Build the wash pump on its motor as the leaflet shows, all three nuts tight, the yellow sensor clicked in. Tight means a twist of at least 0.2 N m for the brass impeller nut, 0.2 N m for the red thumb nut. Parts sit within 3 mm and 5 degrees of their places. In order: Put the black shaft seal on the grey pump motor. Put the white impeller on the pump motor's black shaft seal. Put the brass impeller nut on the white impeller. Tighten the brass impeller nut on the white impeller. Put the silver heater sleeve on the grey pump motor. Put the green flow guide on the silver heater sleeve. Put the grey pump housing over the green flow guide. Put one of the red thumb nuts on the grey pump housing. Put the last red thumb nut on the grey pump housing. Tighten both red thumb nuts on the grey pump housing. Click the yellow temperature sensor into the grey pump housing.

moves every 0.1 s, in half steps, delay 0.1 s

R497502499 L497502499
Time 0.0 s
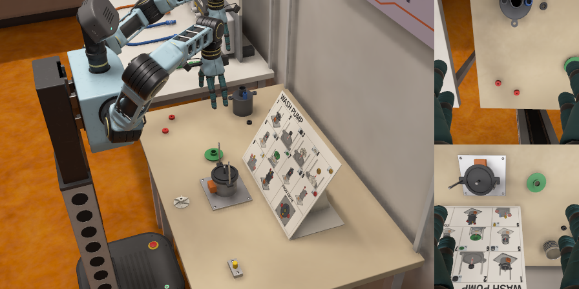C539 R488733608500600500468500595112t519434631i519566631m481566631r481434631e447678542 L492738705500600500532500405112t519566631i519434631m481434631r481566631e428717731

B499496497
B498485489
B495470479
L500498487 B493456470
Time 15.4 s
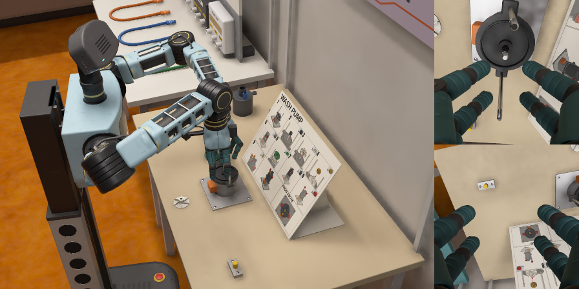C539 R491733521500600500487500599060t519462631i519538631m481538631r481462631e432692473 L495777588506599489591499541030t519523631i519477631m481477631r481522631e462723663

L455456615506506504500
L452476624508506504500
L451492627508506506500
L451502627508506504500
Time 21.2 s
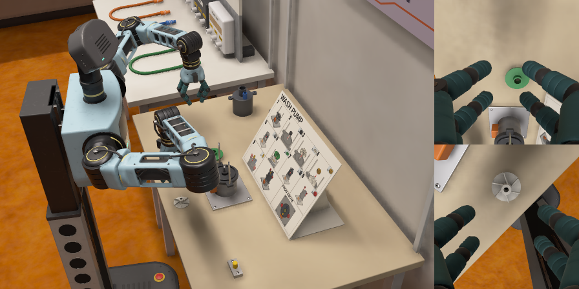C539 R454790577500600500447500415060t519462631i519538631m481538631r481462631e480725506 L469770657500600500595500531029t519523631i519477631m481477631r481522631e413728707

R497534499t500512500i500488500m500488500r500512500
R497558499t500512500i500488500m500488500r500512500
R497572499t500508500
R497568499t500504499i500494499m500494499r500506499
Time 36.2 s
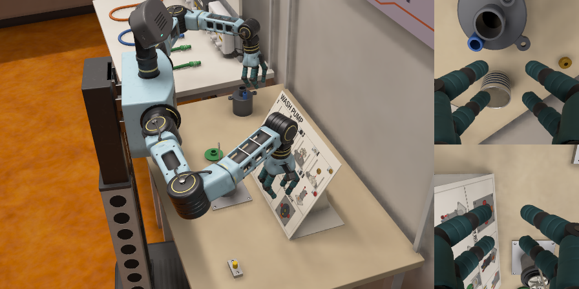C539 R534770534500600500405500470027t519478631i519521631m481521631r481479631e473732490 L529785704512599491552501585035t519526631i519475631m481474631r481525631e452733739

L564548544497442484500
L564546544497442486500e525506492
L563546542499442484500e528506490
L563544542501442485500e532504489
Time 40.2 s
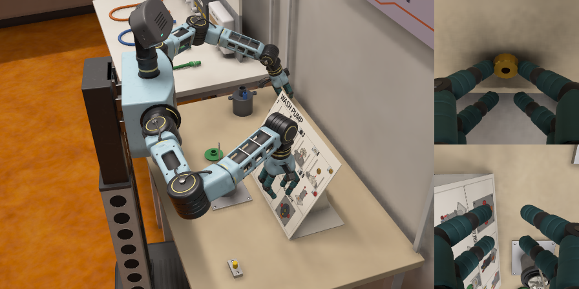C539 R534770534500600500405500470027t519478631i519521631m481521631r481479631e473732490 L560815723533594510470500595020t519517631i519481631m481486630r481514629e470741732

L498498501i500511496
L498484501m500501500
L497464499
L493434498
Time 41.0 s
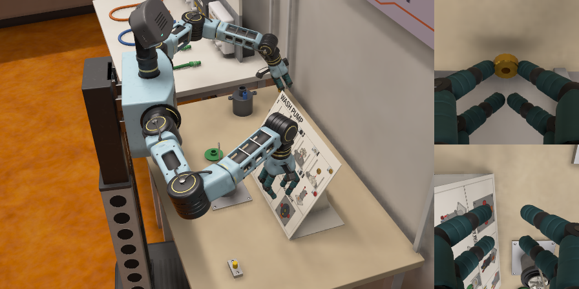C539 R534770534500600500405500470027t519478631i519521631m481521631r481479631e473732490 L558801723533594510470500595019t519517631i519481631m481491628r481508628e466737734

L447400493501498502500
L458422495
L469446496
L482472498
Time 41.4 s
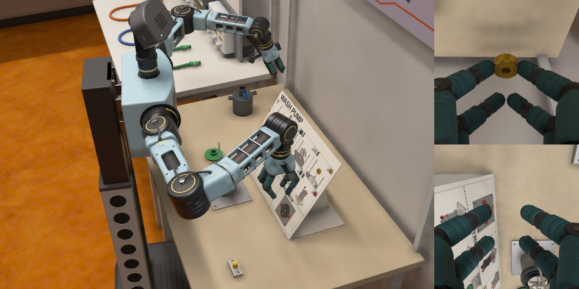C539 R533770534500600500405500470027t519478631i519521631m481521631r481479631e473732490 L549783722533594511470500595019t519517631i519481631m481491628r481508628e458732737

hold
hold
hold
B499499500
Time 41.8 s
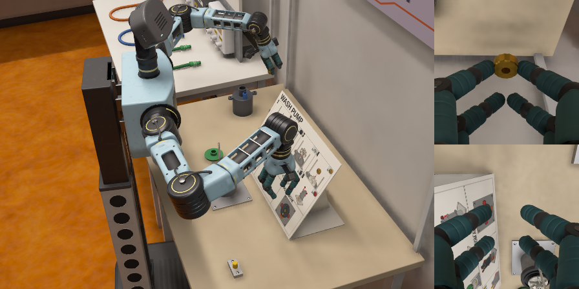C539 R534770534500600500405500470027t519478631i519521631m481521631r481479631e473732490 L547780722533594511469500595019t519517631i519481631m481491628r481508628e456731738

B494493500
B484483500
B473471501
B465463501
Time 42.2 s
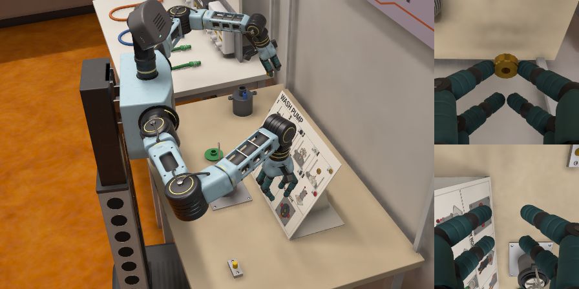C539 R531770531500600500405500470027t519478631i519521631m481521631r481479631e471732487 L545781718532594510469500595019t519517631i519481631m481491628r481508628e454731735

B462460501
B465463500
B473472500
B485484500
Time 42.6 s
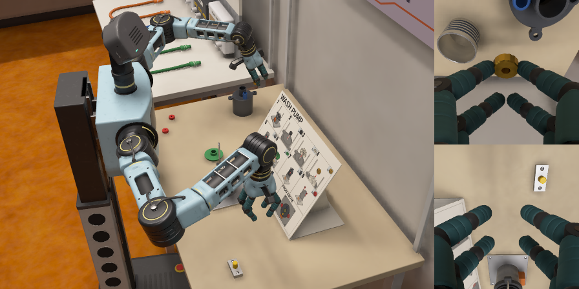C539 R517770512500600501405500470027t519478631i519521631m481521631r481479631e459732470 L531779699533594511469499595019t519517631i519481631m481491628r481508628e441731718

hold
hold
hold
hold
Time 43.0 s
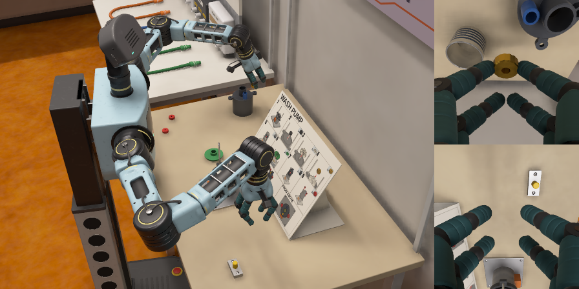C539 R516770510500600500405500470027t519478631i519521631m481521631r481479631e456732466 L529780697532594511469500595019t519517631i519481631m481491628r481508628e438731713

hold
hold
hold
hold
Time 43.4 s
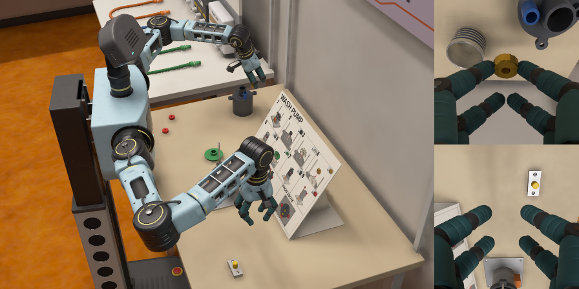C539 R516770510500600500405500470027t519478631i519521631m481521631r481479631e456732466 L529780697532594511469500595019t519517631i519481631m481491628r481508628e438731713

L493496486500504500500
L488488464500510500500
L480480435500518500500
L471476410500526500500
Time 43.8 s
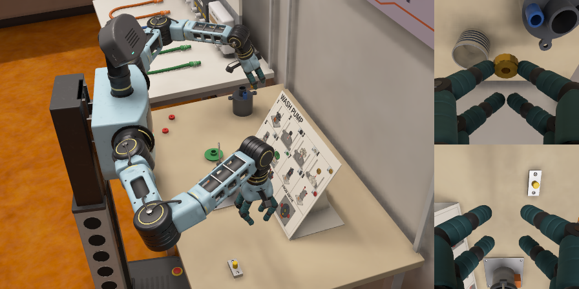C539 R516770510500600500405500470027t519478631i519521631m481521631r481479631e456732466 L528779694533594510472500596019t519517631i519481631m481491628r481508628e438731713

L467474391500532500500
L463472380498534501500
L461474376498534501500
L461476374498536501500
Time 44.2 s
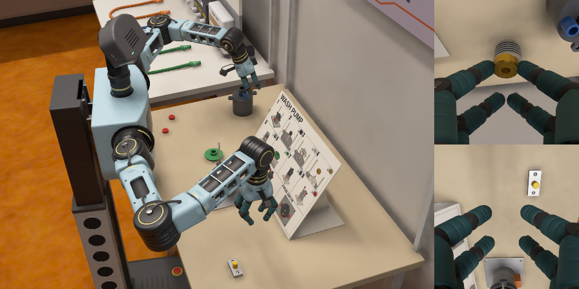C539 R516770510500600500405500470027t519478631i519521631m481521631r481479631e456732466 L523774675534594504490499599019t519517631i519481631m481491628r481508628e439730713

L460480372498536501500e535478484
L462482371498536501500
L462486371498536501500
L462488371498536501500
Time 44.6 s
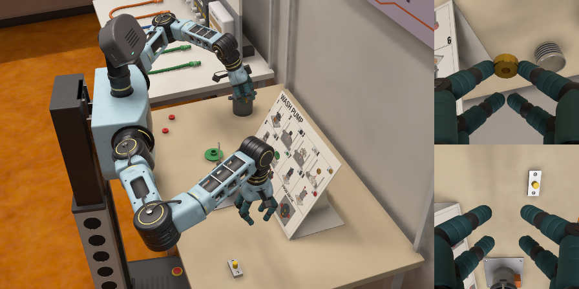C539 R516770510500600500405500470027t519478631i519521631m481521631r481479631e456732466 L517770653534594497511499599019t519517631i519481631m481491628r481508628e444727710

L459488370498536501500
L459490370498536501500
L459492370498538501500
L459496370498538501500e568476440
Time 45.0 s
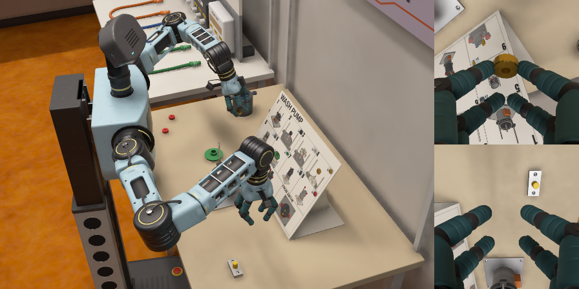C539 R516770510500600500405500470027t519478631i519521631m481521631r481479631e456732466 L511768631533594490531499595019t519517631i519481631m481491628r481508628e455724705

L459500370498536501500
L462502371498536501500
L462508371498536501500
L461514374498536501500
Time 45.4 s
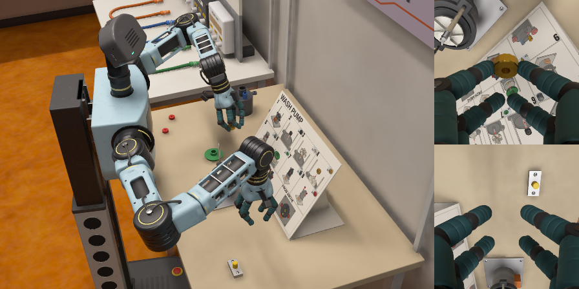C539 R516770510500600500405500470027t519478631i519521631m481521631r481479631e456732466 L504768609530594483551499586019t519517631i519481631m481491628r481508628e467720693

L463524381498534501500
L467536397498532501500
L478552429498524501500
L485564463e518522473
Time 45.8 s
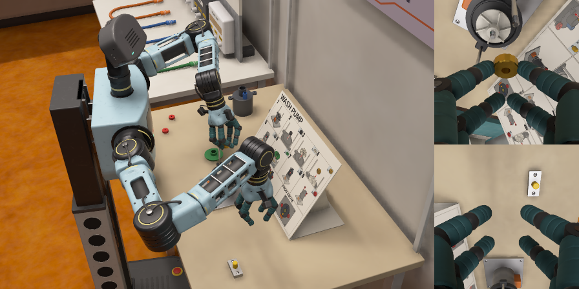C539 R516770510500600500405500470027t519478631i519521631m481521631r481479631e456732466 L499772589525594478567500575019t519517631i519481631m481491628r481508628e477720679

L494562487497506499500
L496554499
L498534501
hold
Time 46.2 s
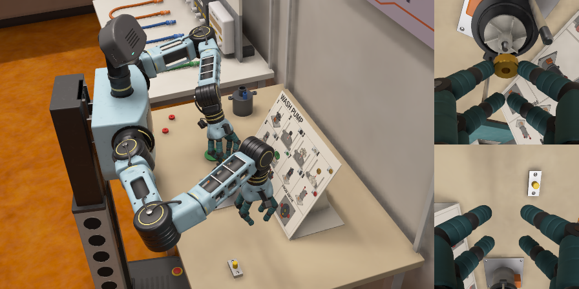C539 R516770510500600500405500470027t519478631i519521631m481521631r481479631e456732466 L498782586524594476570500572019t519517631i519481631m481491628r481508628e480724675

hold
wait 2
L496506501
L494514500
L494520500
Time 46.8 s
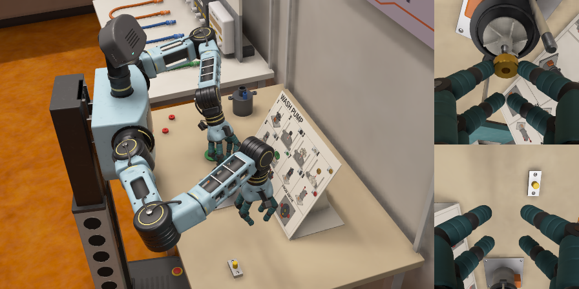C539 R516770510500600500405500470027t519478631i519521631m481521631r481479631e456732466 L498783586524594476570500572019t519517631i519481631m481491628r481508628e480725675

L496520501
L498518501
L496516501500502500500
L496512501500514500500
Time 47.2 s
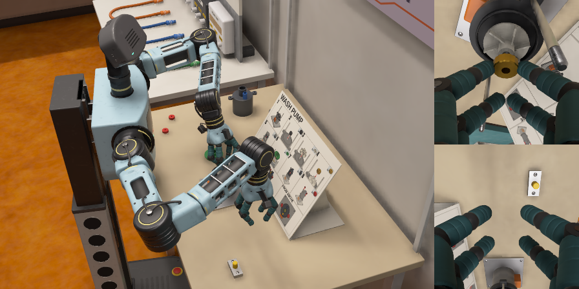C539 R516770510500600500405500470027t519478631i519521631m481521631r481479631e456732466 L497786585524594476570500572019t519517631i519481631m481491628r481508628e480727675

L496506499500526500500
L495502498500536500500
L493502498500540500500
L494502500498542501500
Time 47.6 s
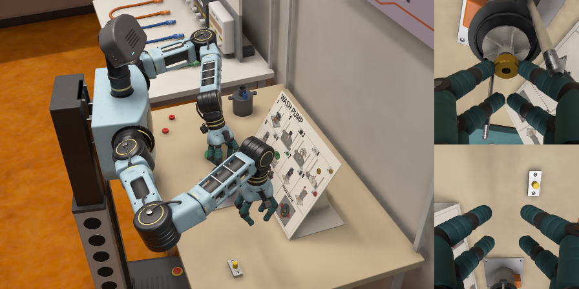C539 R516770510500600500405500470027t519478631i519521631m481521631r481479631e456732466 L497788585521594473578500563019t519517631i519482631m481491628r481508628e480728676

L494502500498540501500
L493502498500540500500
L493502498500538500500
L496502499500528500500
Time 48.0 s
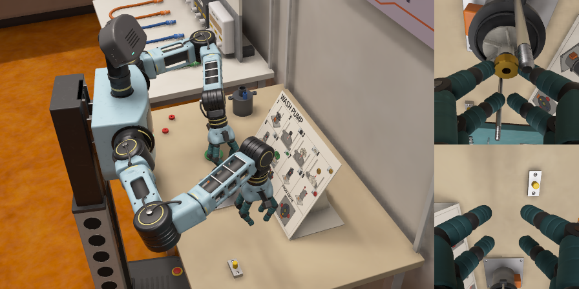C539 R516770510500600500405500470027t519478631i519521631m481521631r481479631e456732466 L496788585514594469591501542019t519517631i519482631m481491628r481508628e479730678

hold
hold
hold
hold
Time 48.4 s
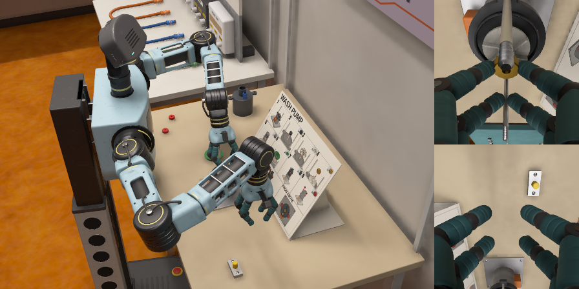C539 R516770510500600500405500470027t519478631i519521631m481521631r481479631e456732466 L496788584510594467595501530020t519518631i519481631m481491628r481508628e479731678

Lt500497499i500506498
Lt500501500i500501500
Lt500502500i500498500m500498500r500502500
Lt500504500i500496500m500495500r500505500
Lt500505500i500494500m500491501r500509501
Li500496500m500490502r500510503
Lt500501500i500499500m500492502r500509503
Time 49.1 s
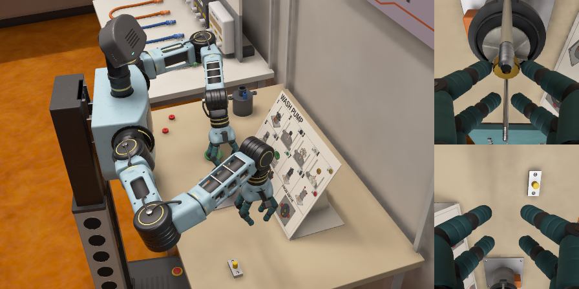C539 R516770510500600500405500470027t519478631i519521631m481521631r481479631e456732466 L496788584510594467595501530030t519523631i519477631m481485629r481514628e479731678

Lm500494502r500506502
L499502492r500504501
L504504473e512490473
L519504468e514494468
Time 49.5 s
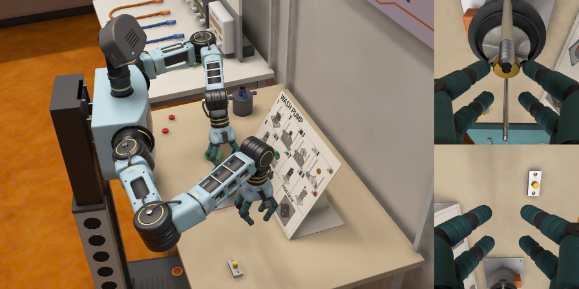C539 R516770510500600500405500470027t519478631i519521631m481521631r481479631e456732466 L496788584510594467595501530030t519523631i519477631m481478631r481521631e479731678

L540502480499500498500m500499500r500501500
L535502505
L505502532
L482502553
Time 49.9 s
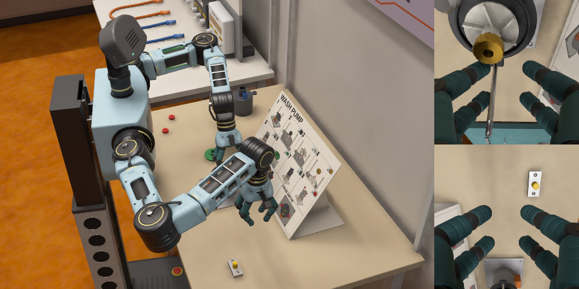C539 R516770509500600500405500470027t519478631i519521631m481521631r481479631e456732466 L501788581510594467595501530030t519523631i519477631m481475631r481522631e481730673

L482502570
L470502561502500499500i500506499
L437502526i500511498
L428502482
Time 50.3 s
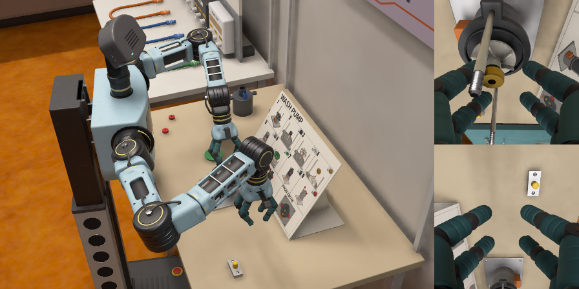C539 R516770510500600500405500470027t519478631i519521631m481521631r481479631e456732466 L497788590511594467595500531033t519523631i519473632m481477631r481523631e477731682

L463502454i500502500
L501502441
L511502435
L526502440
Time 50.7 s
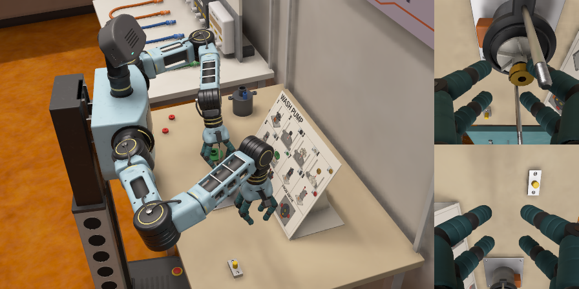C539 R516770511500600500405500470027t519478631i519521631m481521631r481479631e456732466 L492788585511594468595500532036t520529632i519477631m481477631r481523631e479730679

L558502472t498491498e510502475
L562500515t499491498
L532500548t500498500
L496502563t500501500
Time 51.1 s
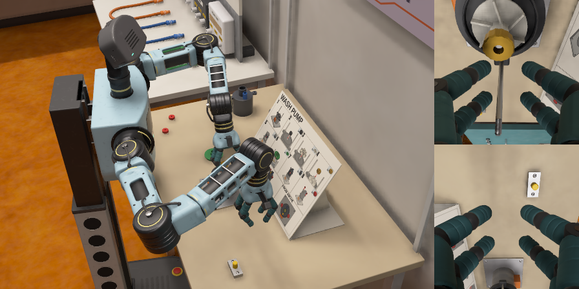C539 R516770509500600501405500470027t519478631i519521631m481521631r481479631e455732466 L500788580510594468595500530028t518522630i519477631m481477631r481523631e481730672

L486502570
L471502557t500501500
L436502524i500511498
L429502484
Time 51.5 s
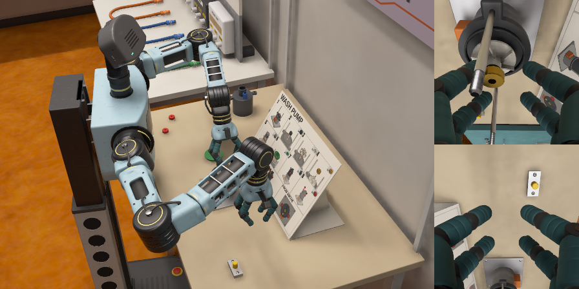C539 R516770510500600500405500470027t519478631i519521631m481521631r481479631e456732466 L497788590511594467595500531033t518523631i519473632m481477631r481523631e477731682

L463502455i500502499
L501502441
L511502433i500499500
L526502440e523494445
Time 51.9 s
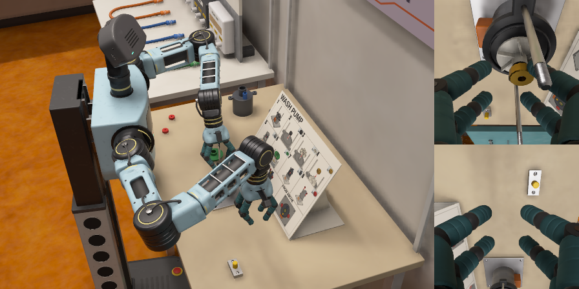C539 R516770510500600500405500470027t519478631i519521631m481521631r481479631e456732466 L492788585511594468595500531036t520530632i519478631m481477631r481523631e479730679

L558502472t499490499
L563500516t499491499
L530502549t500498500
L497502565t500501500
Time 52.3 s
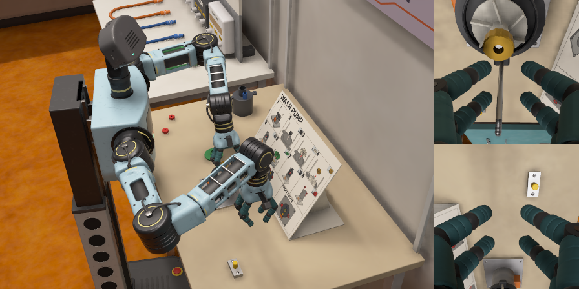C539 R516770509500600501405500470027t519478631i519521631m481521631r481479631e455732466 L500788580510594468595500530028t518521631i519477631m481477631r481523631e481730672

L487502568
L471502557
L436502524i500511498
L429502484i500510498
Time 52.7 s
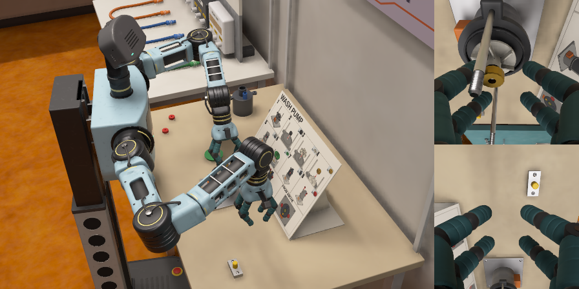C539 R516770510500600500405500470027t519478631i519521631m481521631r481479631e456732466 L497788590511594467595500531034t518523631i519473632m481477631r481523631e477731682

L463502455i500503499
L501502441i500499500
L511502433
L526502440
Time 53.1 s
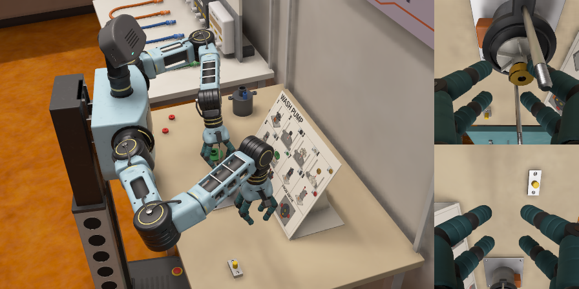C539 R516770510500600500405500470027t519478631i519521631m481521631r481479631e456732466 L492788585511594468595500531036t520530632i519478630m481477631r481523631e479730679

L558502472t499490498
L563500516t499491498
L532502548t500498500
L496502563e476494553
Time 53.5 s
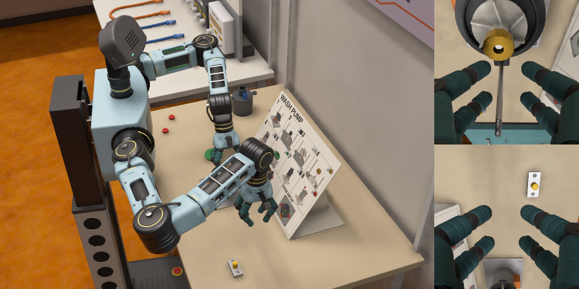C539 R516770509500600501405500470027t519478631i519521631m481521631r481479631e455732466 L500788580510594468595500530028t518521630i519477631m481477631r481523631e481731673

L486502568t500502501
L471502557i500507499
L436502524i500511499
L429502484i500509499
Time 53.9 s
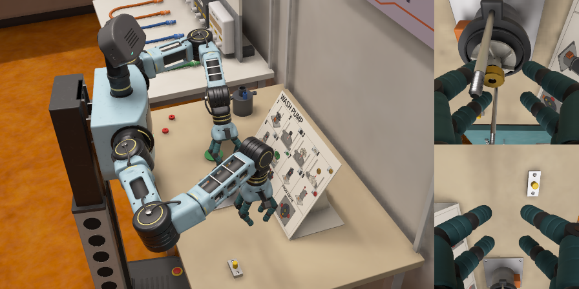C539 R516770510500600500405500470027t519478631i519521631m481521631r481479631e455732466 L497788590511594467595500531033t518523631i519473631m481477631r481523631e477731682

L463502455i500502500
L501502441
L511502433
L526502440
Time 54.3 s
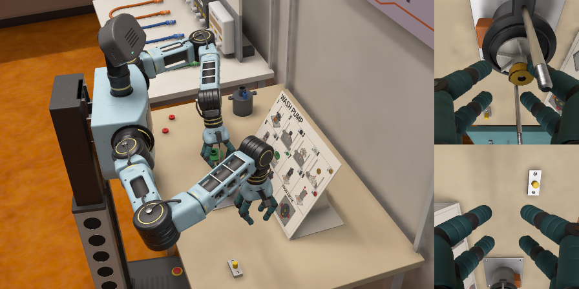C539 R516770510500600500405500470027t519478631i519521631m481521631r481479631e456732466 L492788585511594468595500531036t520530632i519478631m481477631r481523631e479730679

L558502472t499490498
L563500516t500491498
L532502548t500498499
L496502563t500501500e475492555
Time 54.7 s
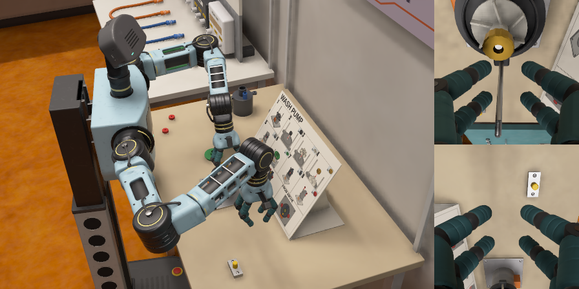C539 R516770509500600501405500470027t519478631i519521631m481521631r481479631e455732466 L500788580510594468595500530028t518521630i519478631m481477631r481523631e482731673

L487502568e470492559
L471502557
L436502524i500511498
L429502484i500510498
